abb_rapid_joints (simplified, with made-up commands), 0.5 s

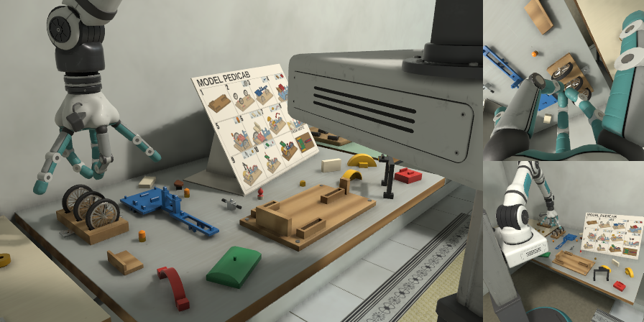R joints -46 51 87 0 43 24, 478 434 127, 0 -1 -100, 93 37 0, 5, tips 0 -11 141, 110 -36 132, 7 8 142, -7 8 142, -110 -36 131. Torso joints 791. Base. Camera -290 477 388, 87 -38 -31, -40 -92 0
MoveAbsJ [-46.1,50.7,86.8,-0.4,42.6,24.5], v10, fine, tool0;
g_MoveTo 5.4;
Set_thumb [0.0,-11.4,141.1];
Set_index [109.7,-35.5,131.7];
Set_middle [6.9,7.8,142.3];
Set_ring [-6.9,7.7,142.2];
Set_little [-110.4,-35.6,131.5];
Set_torso [791.5];
Set_base [0.0,0.0,0.0];

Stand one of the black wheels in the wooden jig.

MoveAbsJ [-46.0,50.9,86.9,-0.2,42.1,24.4], v10, fine, tool0;
g_MoveTo 20.6;
Set_thumb [0.0,-18.4,146.9];
Set_index [112.4,-36.2,129.3];
Set_middle [11.2,14.9,146.9];
Set_ring [-11.3,14.8,147.0];
Set_little [-112.3,-36.2,129.5];
